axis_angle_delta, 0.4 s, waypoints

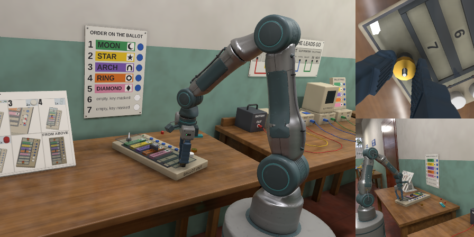R 392 160 65, 7 -3 -100, 95 -32 7, 25. Base. Camera -601 685 551, 86 -42 -28, -41 -91 10

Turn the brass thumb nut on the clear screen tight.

position: -0.1 -0.2 0.0; rotation: -0.01 0.01 -1.00 11.3; gripper: 0.0
base: 0.0 0.0 0.0
